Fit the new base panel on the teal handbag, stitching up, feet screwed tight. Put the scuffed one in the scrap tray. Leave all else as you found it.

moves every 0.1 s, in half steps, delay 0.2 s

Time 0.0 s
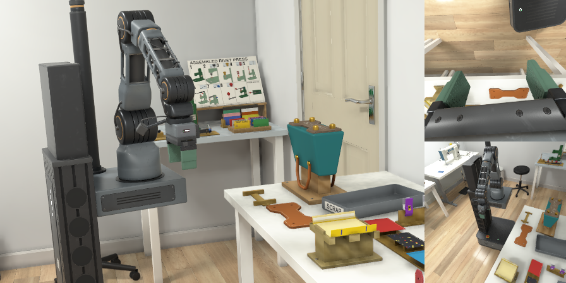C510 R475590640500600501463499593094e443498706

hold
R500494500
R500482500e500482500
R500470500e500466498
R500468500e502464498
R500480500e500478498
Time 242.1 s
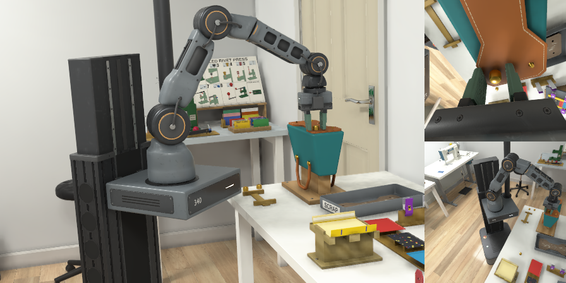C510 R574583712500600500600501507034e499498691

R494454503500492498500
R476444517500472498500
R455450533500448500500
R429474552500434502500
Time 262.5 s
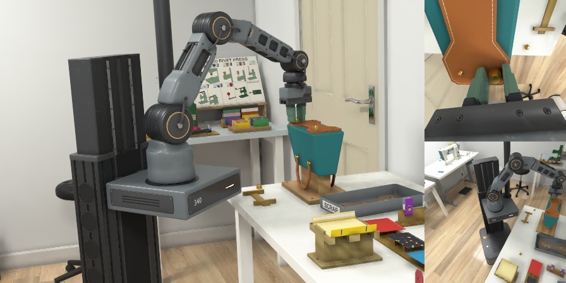C510 R565583752500600500414500448025e499502707

R500500500498380498500
R500498498498384500500
R500500500498402500500
R500500500500424500500
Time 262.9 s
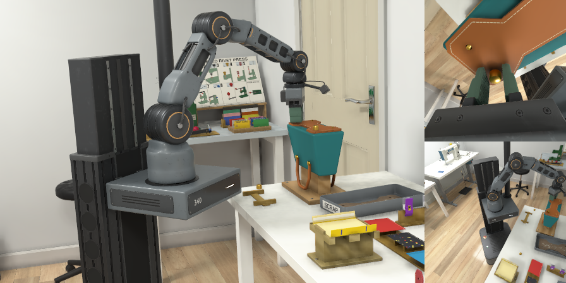C510 R565583752500600500487500401025e499502706

R498500500500456500500
hold
hold
hold
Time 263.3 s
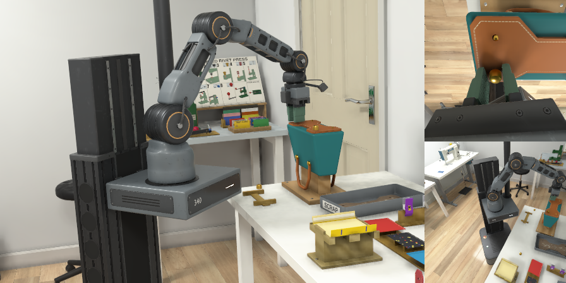C510 R565583752500600500543500410025e499502706

R502500500500504500475
R502500500500506500500
R500500498500508500500
R500498498500512500500
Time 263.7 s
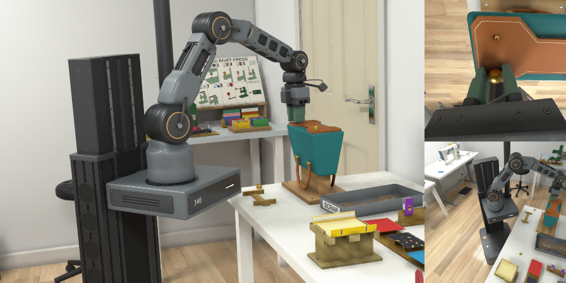C510 R565583752500600500541500409025e499502707

R500498500500534500500
R500500500500560500500
R500500500502588500500
R500500500502608500500
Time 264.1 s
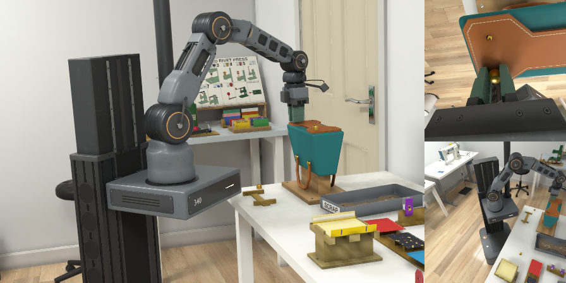C510 R565583752500600500516500401017e499502707

R500500500502618500500
R500500500502620500500
R500500500502620500500
R500500498504618498500
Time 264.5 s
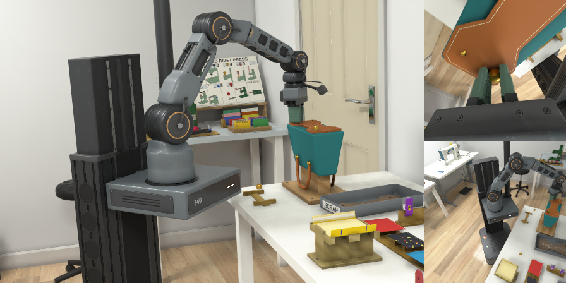C510 R565583752500600499445499416017e499502707

R500500498504618498500
R500500498502618498500
R500500498502620498500
R500500498502620498500
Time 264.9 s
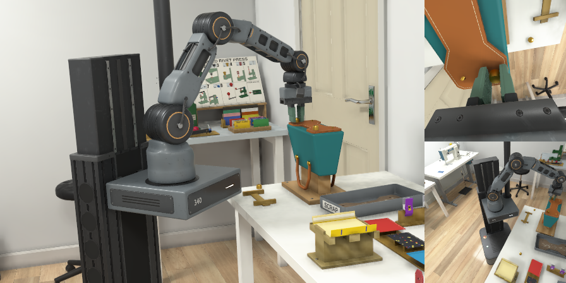C510 R565583752499600500400499501017e500502707

R500500498502620498500
R500500498502618498500
R500500498502618498500
R500500498502618500500
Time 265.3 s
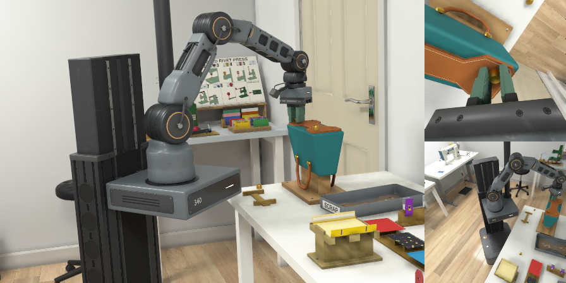C510 R565583752500600500439500579017e499502707

R498500498502620500500
R498500498502620500500
R498500500502618500500
R498500500502618500500
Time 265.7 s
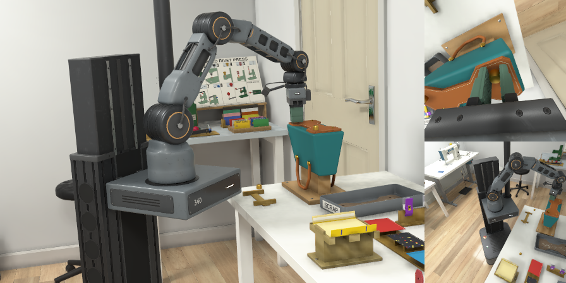C510 R565583752500600500512500599017e499502707

R498500500502618498500
R500500500502620498500
R500500500502620498500
R500500500502620498500
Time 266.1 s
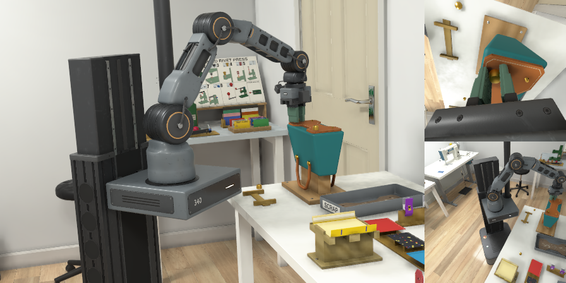C510 R565583752499600499590501543017e500502707

R500500500502620498500
R500500500502616496500
R500500500502598496500
R500500500502576498500
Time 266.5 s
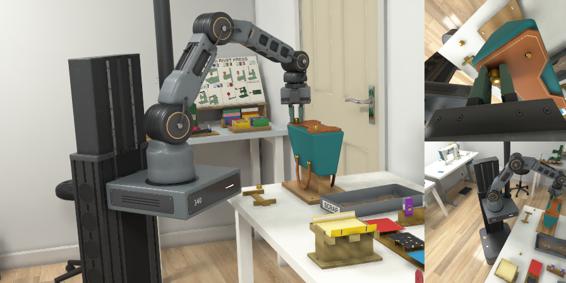C510 R565583752499600499594501467017e500503707

R500500500500544498500
hold
hold
hold
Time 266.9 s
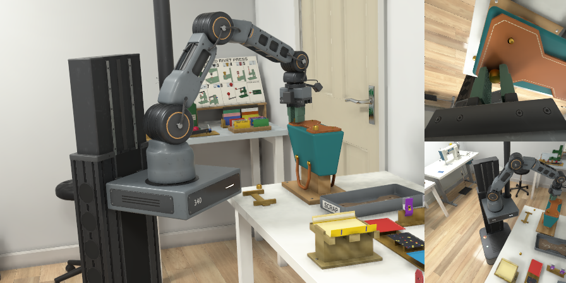C510 R565583752499600500569501428017e500502707

R500500500500496498510
R500500500500494498507
R500500500500494498500
R500500500500488498500
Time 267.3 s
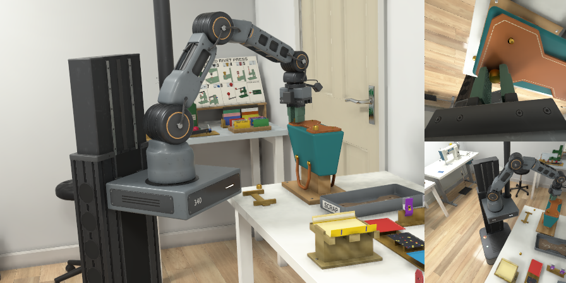C510 R565583752499600500571501429017e499502707

R500500500500466498500
R500500500500438498500
R500500500500412500500
R500500500498392500500
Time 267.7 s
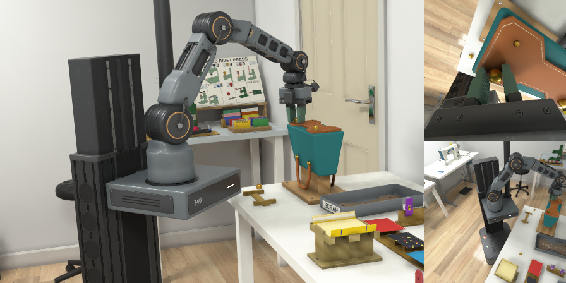C510 R565583752500600500583500444024e499502707

R500500500498382500500
R500500500498380500500
R500500498500382500500
R500500498500380500500
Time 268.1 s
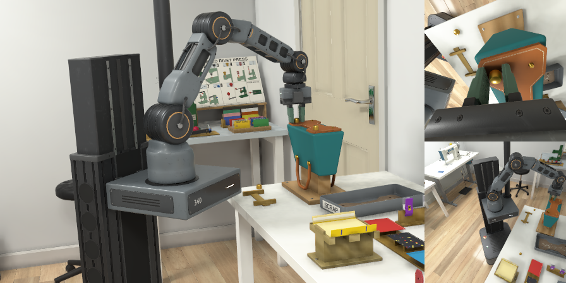C510 R565583752500600500595500532024e499502707

R500498500498382500500
R500498500498380500500
R500500500498382500500
R500500498500380500500
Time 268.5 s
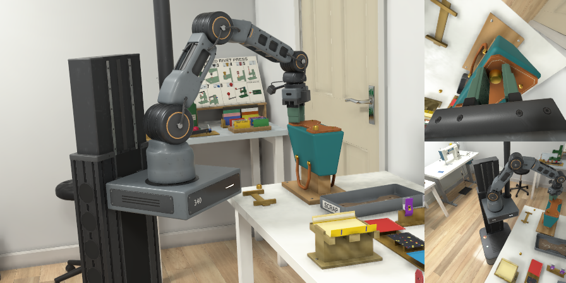C510 R565583752500600500545500589024e499502707

R500500500500380500500
R500500500498380500500
R500500500498382500500
R500500500498382500500
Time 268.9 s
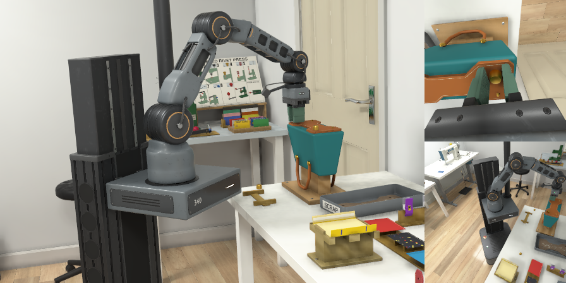C510 R565583752500600500458500591024e499502706

R500500500498382500500
R500500500500380500500
R500500500500382500500
R500500498498382500500
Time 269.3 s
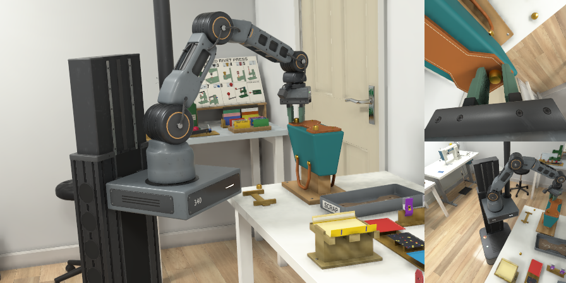C510 R565583752500600500401500513024e499502707

R500500500498382500500
R500500500500380500500
R500500500500380500500
R500498500498380500500
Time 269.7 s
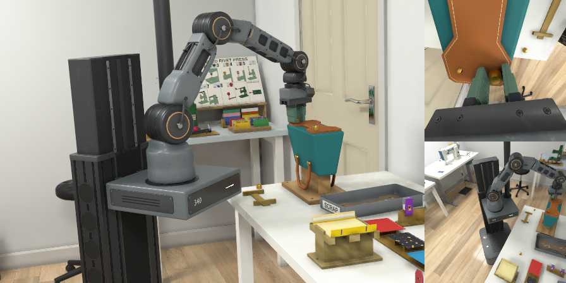C510 R565583752500600500420500440024e499502707

R500500500498382500500
R500500500500384500500
R500500498500400500500
R500498498500424500500
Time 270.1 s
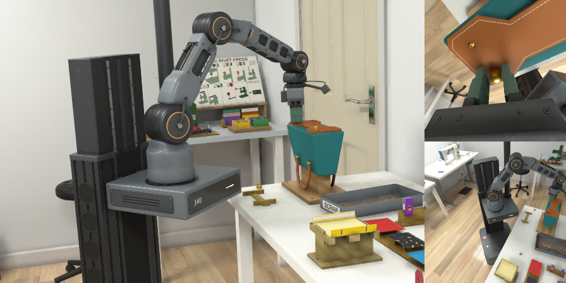C510 R565583752500600500508500400024e499502707

R500500500500458500500
R500500500500486500500
hold
hold
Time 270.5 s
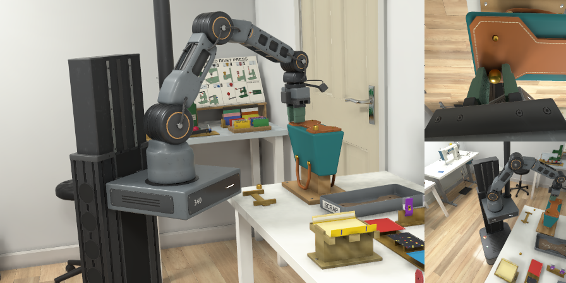C510 R565583752500600500543500410024e499502707

R500500500500504500476
R500500500500506500500
R500500500500506500500
R500498500500512500500
R500498500500534500500
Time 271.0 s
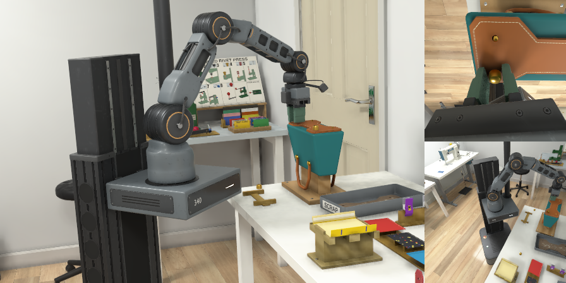C510 R565583752500600500540500409021e499502707

R500498500500562500500
R500500500500588500500
R500500500502608500500
R500500500502618498500
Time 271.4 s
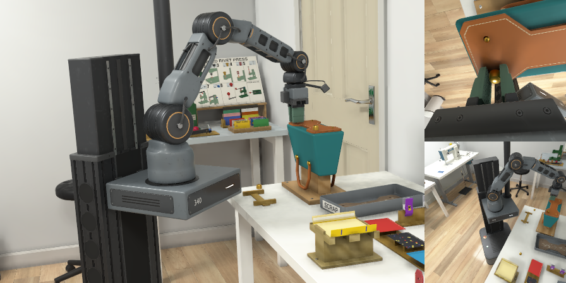C510 R565583752500600500507500400018e499502707

R500500500502620498500
R500500500502618500500
R500500500502618498500
R500500500502620498500
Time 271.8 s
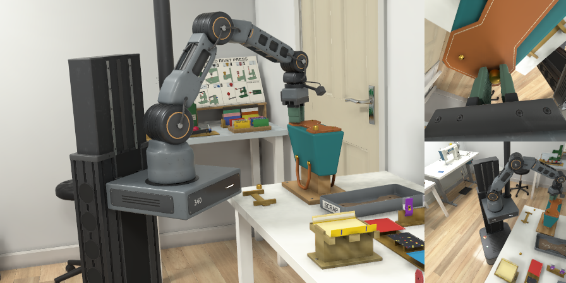C510 R565583752500600499428499430018e500502707

R500500500502620498500
R500500500502618498500
R500500500502618498500
R500500500502620496500
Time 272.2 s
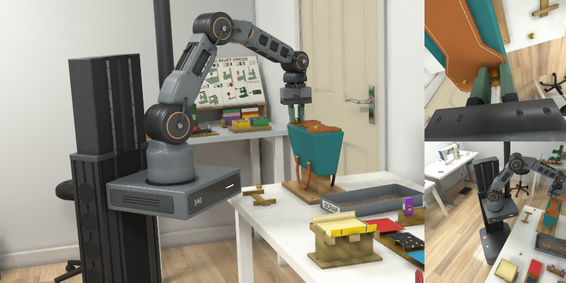C510 R565583752499600499400499501018e500503707

R500500500502620496500
R500500498502618498500
R500500498500620498500
R500500500500620498500
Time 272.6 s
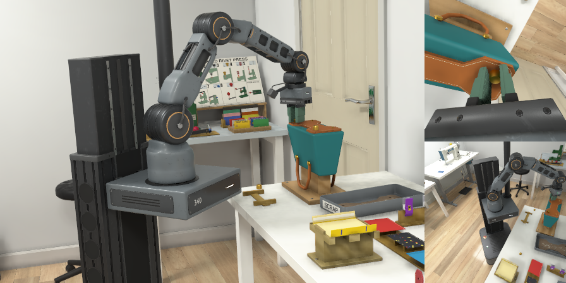C510 R565583752500600500448500585018e499502707

R500500500502618498500
R500500500502618498500
R500500500502618500500
R500500500502620500500
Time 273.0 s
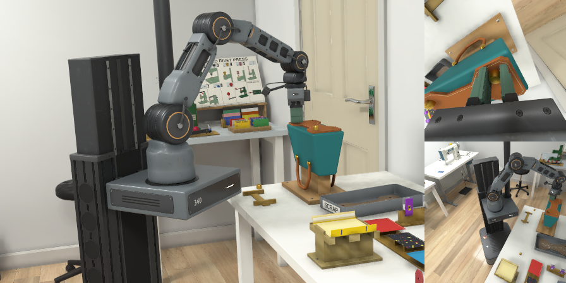C510 R565583752500600500523500597018e500502707

R500500500502620498500
R500500500502620498500
R500500500502618498500
R500500500502618498500
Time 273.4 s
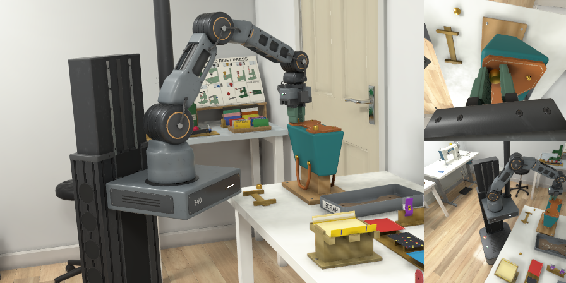C510 R565583752499600499595501532018e500503707

R500500500502616498500
R500500500502600496500
R500500500502576496500
R500500500500542498500
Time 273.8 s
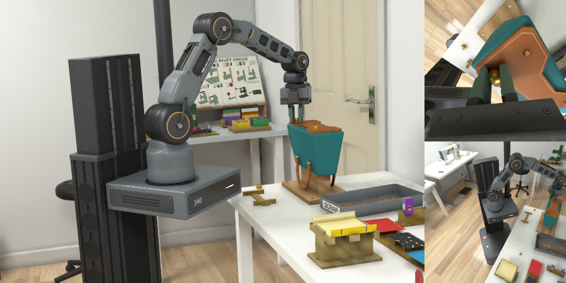C510 R565583752499600500586501449018e500502707

R500500500500514498500
hold
hold
R500500500500498498510
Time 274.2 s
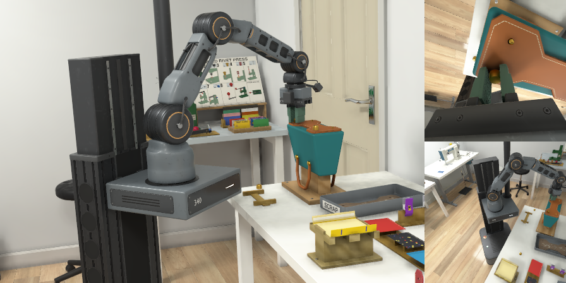C510 R565583752499600500569501428018e500502707

R500500500500494498507
R500500500500492498500
R500500500500488498500
R500500500500468498500
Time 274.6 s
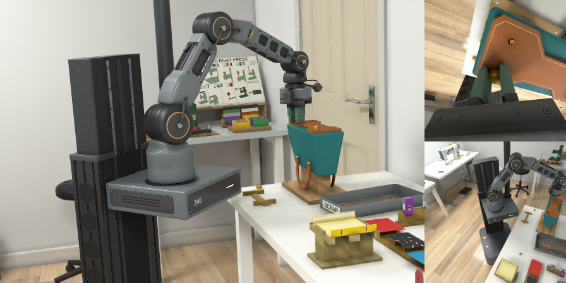C510 R565583752499600500572501430018e500502707

R500500498498440500500
R500500498498410500500
R500500500500390500500
R500498500500384500500
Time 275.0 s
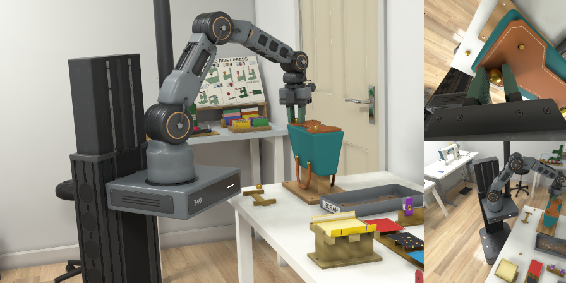C510 R565583752500600500594500467025e499502707

R500498500498382500500
R500500500498380500500
R500500500500380500500
R500500500500382500500
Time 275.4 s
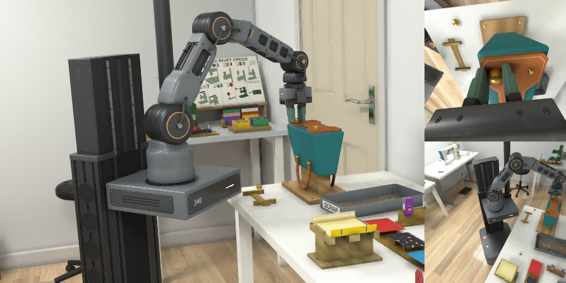C510 R565583752500600500591500542025e499502707

R500500498498382500500
R500500500498380500500
R500500500500380500500
R500500500500380500500
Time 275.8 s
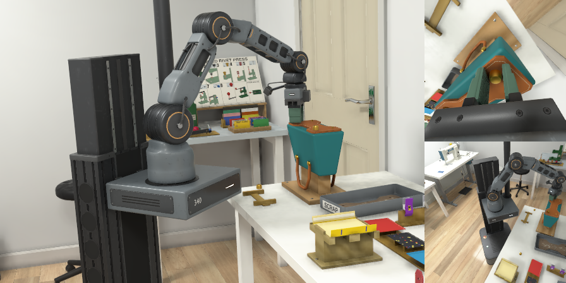C510 R565583752500600500513500599025e499502707

R500500500498382500500
R500500500498382500500
R500500500498380500500
R500500498500382500500
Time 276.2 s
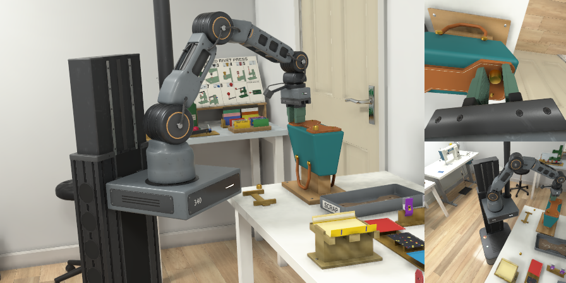C510 R565583752500600500430500572025e499502707

R500500500500382500500
R500500500498380500500
R500500500498380500500
R500500500498382500500
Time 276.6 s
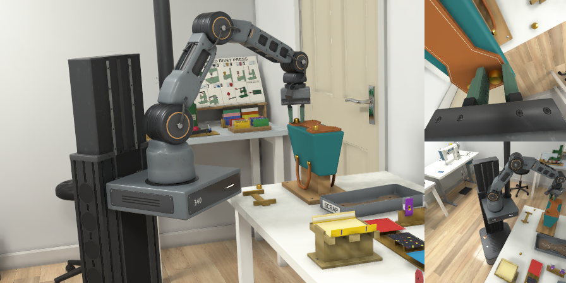C510 R565583752500600500400500491025e499502707

R500498498500382500500
R500500500500380500500
R500500500500380500500
R500500500498382500500
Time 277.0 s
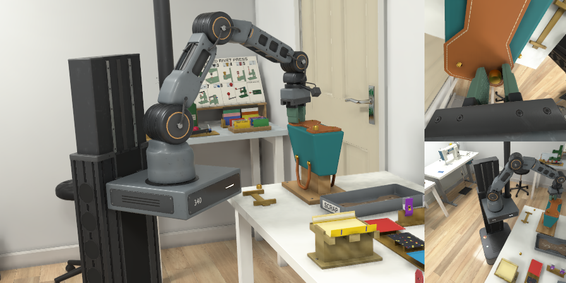C510 R565583752500600500445500416025e499502707

R500498500498386500500
R500500500500400500500
R500500500500422500500
R500500498500458500500
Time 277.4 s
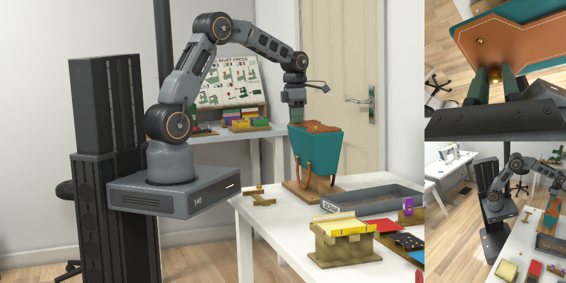C510 R565583752500600500525500403025e500502707

R500500500500486500500
R500500500
hold
R500500500500502500475
